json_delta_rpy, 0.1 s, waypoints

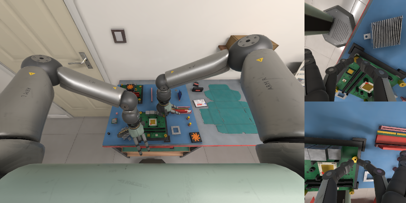R 468 -81 64, 0 -9 -100, 19 -98 9, 5, tips 0 -12 145, 23 102 129, 0 11 147, -23 103 129. L 321 85 66, -8 -4 -100, 90 43 -9, 5, tips 0 12 145, 23 -102 130, 0 -11 147, -23 -103 129. Base. Head 0 54. Camera 128 1 694, 58 0 -81, 0 -100 0

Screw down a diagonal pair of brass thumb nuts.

{"right": {"position": {"x": -1.3, "y": -0.2, "z": -2.8}, "rotation": {"roll": 0.3, "pitch": -0.4, "yaw": 47.0}, "thumb": {"thumb_x": 0.0, "thumb_y": 0.4, "thumb_z": -0.1}, "index": {"index_x": 0.0, "index_y": 0.1, "index_z": -0.1}, "middle": {"middle_x": 0.0, "middle_y": 0.6, "middle_z": -0.1}, "ring": {"ring_x": 0.0, "ring_y": 0.1, "ring_z": 0.3}}, "left": {"position": {"x": -0.7, "y": -2.4, "z": -2.6}, "rotation": {"roll": 0.1, "pitch": -0.3, "yaw": 46.7}, "thumb": {"thumb_x": 0.0, "thumb_y": -0.1, "thumb_z": -0.1}, "index": {"index_x": 0.0, "index_y": 0.6, "index_z": 0.4}, "middle": {"middle_x": 0.0, "middle_y": 0.6, "middle_z": -0.5}, "ring": {"ring_x": 0.0, "ring_y": -0.1, "ring_z": -0.3}}, "head": {"pan": -0.5, "tilt": 0.0}}
